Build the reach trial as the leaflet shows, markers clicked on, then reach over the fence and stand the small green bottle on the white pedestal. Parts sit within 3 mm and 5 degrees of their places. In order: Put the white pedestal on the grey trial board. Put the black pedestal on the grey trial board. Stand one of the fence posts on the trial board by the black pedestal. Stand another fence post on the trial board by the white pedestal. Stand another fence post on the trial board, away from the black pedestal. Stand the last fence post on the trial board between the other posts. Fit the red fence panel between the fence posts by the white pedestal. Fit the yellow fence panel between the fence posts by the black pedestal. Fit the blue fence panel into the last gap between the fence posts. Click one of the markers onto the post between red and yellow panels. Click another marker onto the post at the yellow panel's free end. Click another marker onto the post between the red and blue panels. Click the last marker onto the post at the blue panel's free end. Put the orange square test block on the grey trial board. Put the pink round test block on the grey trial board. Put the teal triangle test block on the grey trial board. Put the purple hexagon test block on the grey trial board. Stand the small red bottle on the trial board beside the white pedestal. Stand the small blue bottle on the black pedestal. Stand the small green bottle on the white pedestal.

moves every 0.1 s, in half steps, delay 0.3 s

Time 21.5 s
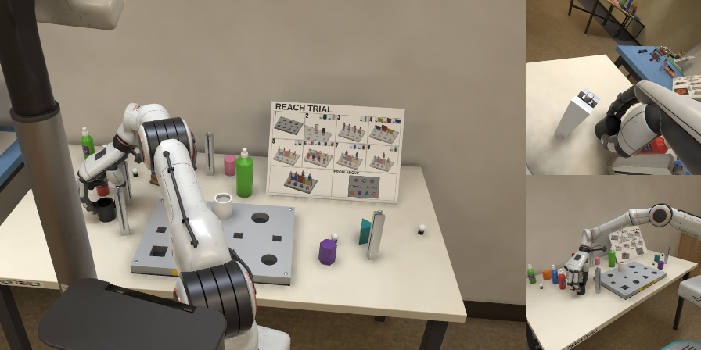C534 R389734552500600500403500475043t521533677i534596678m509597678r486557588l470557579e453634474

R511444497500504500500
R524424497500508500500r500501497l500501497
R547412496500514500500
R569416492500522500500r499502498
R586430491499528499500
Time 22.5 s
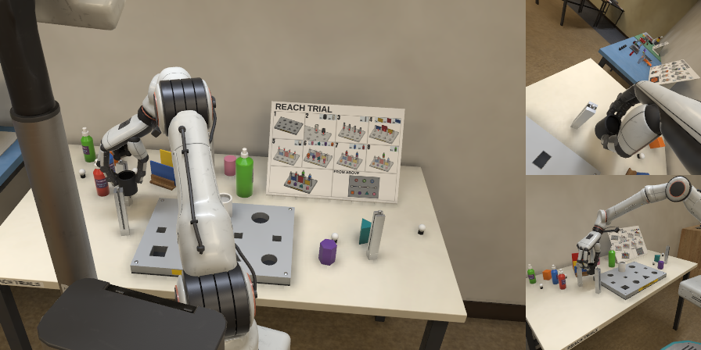C534 R411708551499600501400499501042t521533677i534596678m508597678r486560580l469559573e465607462

R610482491499532499500
R610486491499532499500
R611486490500530497500
R613488491500532497500
R613490491500532497500
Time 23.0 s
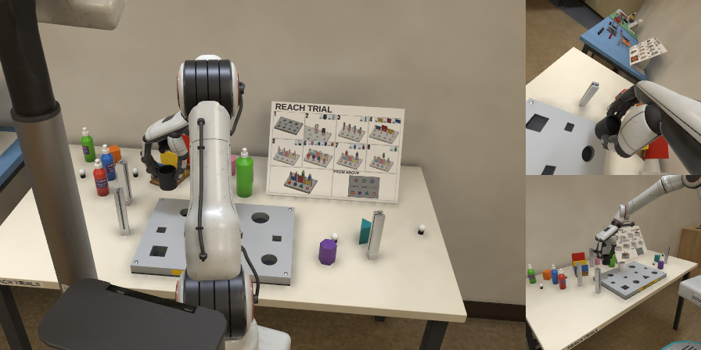C534 R440702548499600500405499532042t521533677i534596678m508597678r486561580l469559572e478593450

R611494490499532499500
R611498490499532499500
R613506491500532497500
R610516491500532497500
R606528493500530497500
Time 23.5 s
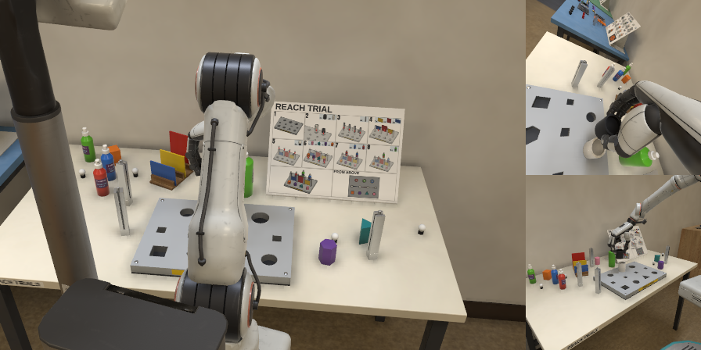C534 R471700546500600500419500559042t521533677i534596678m508597678r486561580l469559572e488587441

R597548493500528497500
R582564493500524497500
R555570493500516497500
R528564496503508497500
R510550498
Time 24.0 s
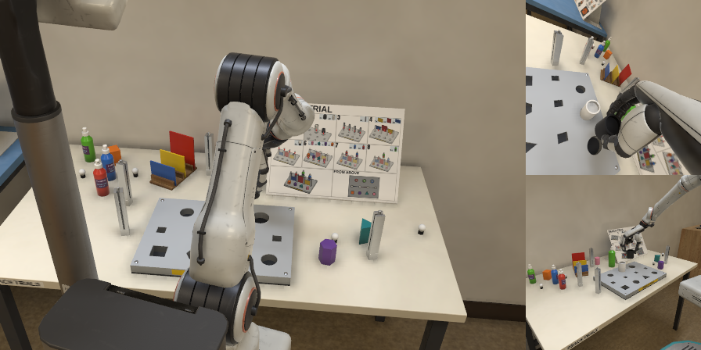C534 R499708544500600499439500579042t521533677i534596678m508597678r486561580l469559572e496586438

R501536499
R500522500
R499516499
R499506499500500500500
R499500499
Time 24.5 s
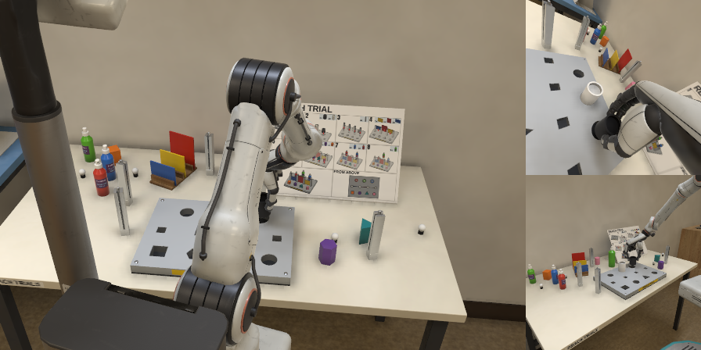C534 R504722544501600500444500583042t521533677i534596678m508597678r486561580l469559572e500591444

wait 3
R501500499
R499504499t505536490
R497508500501500501500
R496508502
R497508500
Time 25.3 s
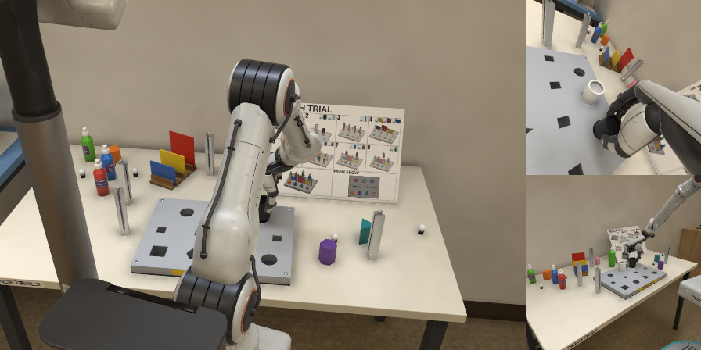C534 R504724544501600500444501583042t521533677i534596678m508597678r486561580l469559572e500592445

R499510499
R500510497
R501508499
R501508499
R500510497
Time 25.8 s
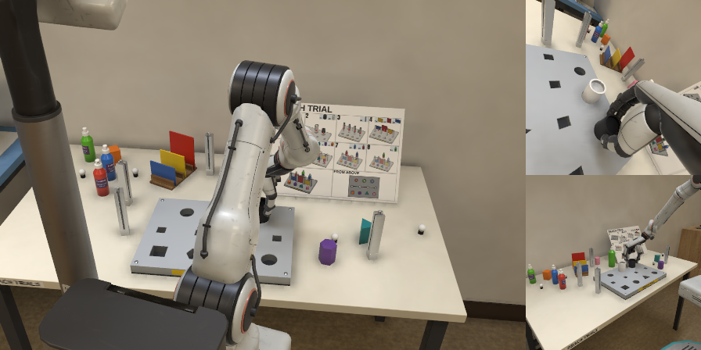C534 R503727544500600500444500583042t521533677i534596678m508596678r486561580l469559572e501593447

R500510497
R500510497
R501510499
R501508499
R501508499
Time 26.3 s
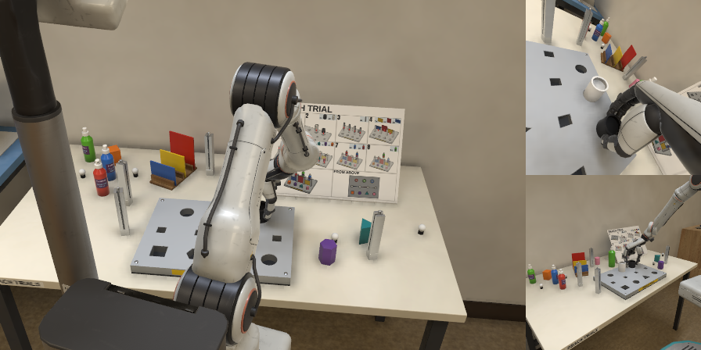C534 R503730544500600500444500583042t521533677i534596678m508596678r486561580l469559572e501594448

R500506497
hold
hold
Rt502520495i499488497m500491497
Rt500502500i500499500m500499500
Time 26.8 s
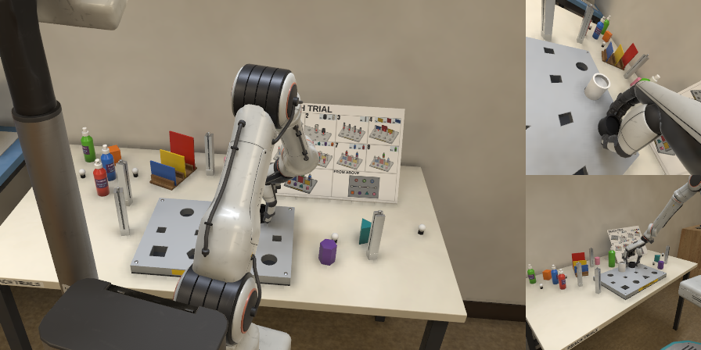C534 R504733544500600500444500583042t521533677i534596678m508596678r486561580l469559572e502596450

Rt500499500i500501500m500501500
Rt500499500i500502500m500501500
Rt500499500i500502500m500502500
Rt500498500i500502500m500502500
R500500500t500494500i499508500m500507500r500499502l501498503
Rt500497500i500506500r500500505l501497508
Rt500499500m501504500r500499506l500499506
Rt500501500r500499504l500499503
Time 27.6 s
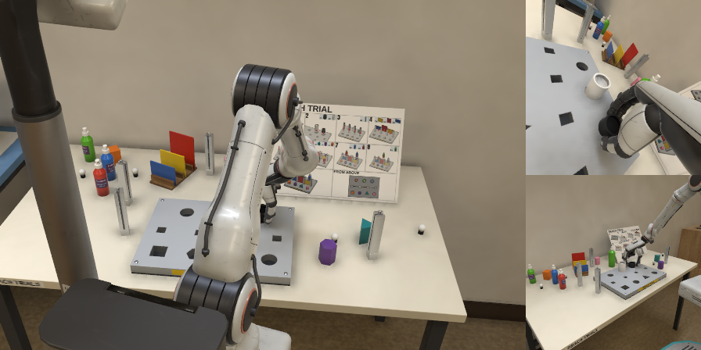C534 R503733544500600500444500583049t521529677i534600679m508600678r486561580l469559572e502596450

Rt500501500r500496506l500500502
Rl501500502
Rt500501500r500498505l500501504
Rr500500503l500500502
R500492497l500500502
